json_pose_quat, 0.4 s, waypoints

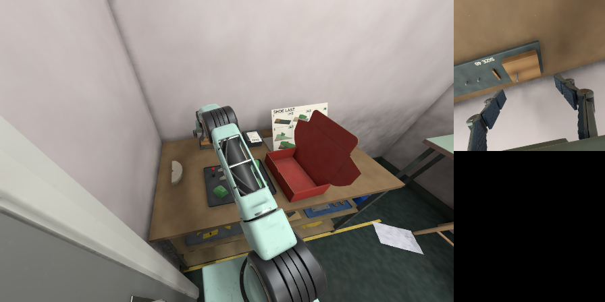R 841 81 907, 57 -1 -82, 4 100 2, 103. Base. Head -13 43. Camera 1 117 1526, 71 -16 -68, -22 -98 0
{"arm": {"position": [0.841, 0.081, 0.907], "rotation": [0.299, 0.022, 0.954, 0.004], "gripper": 0.103}, "base": [0.000, 0.000, 0.000], "head": [-0.220, 0.750]}

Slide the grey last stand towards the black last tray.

{"arm": {"position": [0.847, 0.073, 0.842]}}
